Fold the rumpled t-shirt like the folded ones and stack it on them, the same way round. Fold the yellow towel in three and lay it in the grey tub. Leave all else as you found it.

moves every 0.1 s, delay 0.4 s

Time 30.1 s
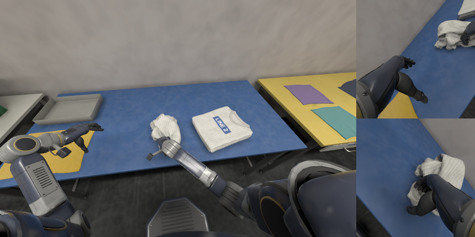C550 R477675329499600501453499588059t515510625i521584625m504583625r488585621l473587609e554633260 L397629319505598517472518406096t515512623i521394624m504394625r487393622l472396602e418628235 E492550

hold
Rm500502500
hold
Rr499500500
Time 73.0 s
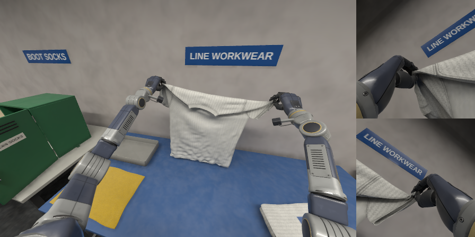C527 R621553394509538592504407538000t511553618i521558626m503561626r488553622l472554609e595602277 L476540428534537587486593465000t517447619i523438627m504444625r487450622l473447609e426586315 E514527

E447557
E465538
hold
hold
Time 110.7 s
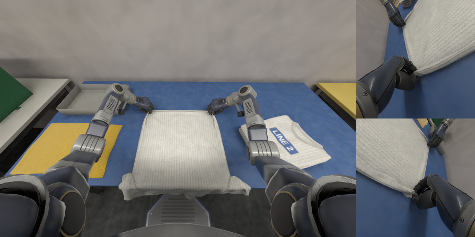C552 R558650373499598521400497508000t516548619i519560624m504560624r487558622l473559609e580608290 L449649376500598521400502492000t517452619i520439624m504441623r487442622l472440609e419604291 E500552

Rt504527483i498477490l500498500 Li502524490
R501504499t504526484m502489495 Lr500501500l500501500
Ri498476490 Lt506474484i502525490m501510496
Rt506526484r500499500 Lr500502500l500502500
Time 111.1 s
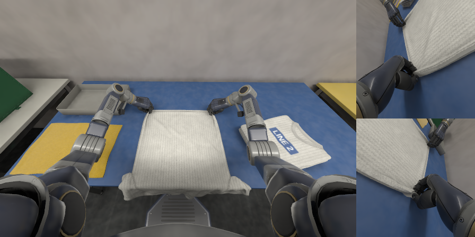C552 R558649373499598521400497508000t517549619i522560625m503559624r487555622l473558609e580609290 L449650376500598521400502492000t514451618i517439624m503444623r487445622l472443609e419604291 E500552

Rm501489495 Lt505474483i499526489m501510495
Ri501475489l500499500 Lt506473483m501510495
Rt506527483m500488495
Lr500501500
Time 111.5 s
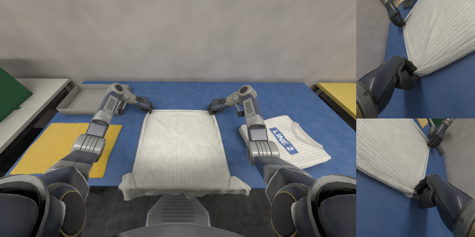C552 R558650373499598521400497508000t515550619i519561625m504558624r487555622l473556609e580609290 L449649376500598521400502492000t515450619i519439625m503444624r487446622l472444609e419604291 E500552

Ri501474489r500499500 Lm502511495
Lt505473482i499527488
R500501502501501499500m502488494 L499502500501499501500l500501500
R500497505503502500500l500499500 L499498503502497500500
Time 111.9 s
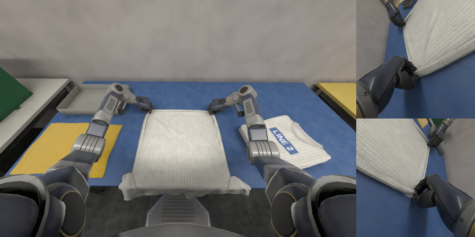C552 R558650373499598521400497508000t514550619i519561625m503557625r487554622l473555609e580608290 L449649376500598521400502492000t516450619i521439625m503444624r487447622l472445609e419603291 E500552

R499493508504504500500t506528482i501473488 L499494506504496500500t505472482
R499490509505504500500r500499500 L499491507505496500500r500501500
R499488508505504500500t506528482 L499489505505496499500
R500488507505504501500m501487494 L500489505505496499500
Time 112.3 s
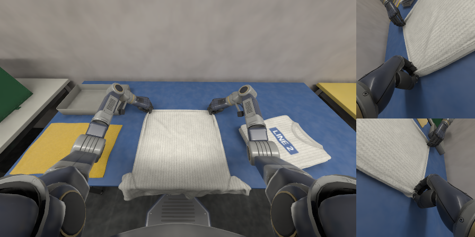C552 R558649374499597522400497509000t514550619i519561625m503557625r487553622l473555609e580609289 L449649376500598522401502490000t516450619i521439626m504445624r487448622l472446609e418604290 E500552

R500492508505504501500 L500492507505496499500
R500497511506504501500 L499497510505497499500
R500500512506503501500l499499500 L499500511506497499500i499528488
R500501512506503501500 L500501511506497498500
